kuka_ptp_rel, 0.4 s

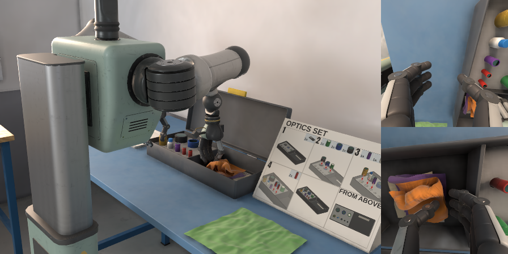R joints 96 -11 -121 63 -68 18 79, 553 59 58, -1 -8 -100, 5 100 -8, 19, tips 0 -19 145, 23 18 146, 0 17 146, -23 18 146. L joints 111 48 -118 133 -72 2 -11, 388 218 136, 0 0 -100, 100 -6 0, 52, tips 0 36 145, 23 -34 147, 0 -34 147, -23 -34 147. Torso joints 796. Base. Camera -527 -917 647, 67 68 -30, 72 -69 2

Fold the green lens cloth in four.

R: PTP_REL {A1 -0.05, A2 0.43, A3 0.41, A4 0.32, A5 0.51, A6 -0.25, A7 0.07}
R: GRIP(27.4)
R: SET_thumb({thumb_x 0.0, thumb_y -1.0, thumb_z 0.0})
R: SET_index({index_x 0.0, index_y 1.1, index_z 0.0})
R: SET_middle({middle_x 0.0, middle_y 1.4, middle_z 0.0})
R: SET_ring({ring_x 0.0, ring_y 1.2, ring_z 0.0})
L: PTP_REL {A1 0.00, A2 0.05, A3 -0.01, A4 0.01, A5 0.00, A6 -0.01, A7 -0.04}
L: GRIP(52.9)
